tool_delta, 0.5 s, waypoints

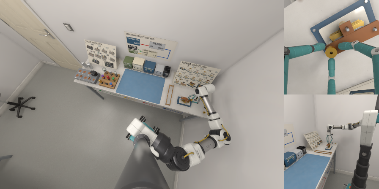R 554 1022 333, 0 100 0, -27 0 96, 31, tips 0 -22 200, 19 11 199, -19 11 199. Base. Camera 1104, 0 93 36, 100 1 0

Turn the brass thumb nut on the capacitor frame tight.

R499500499500500372500t500501500i500500500m500500500 B500500500
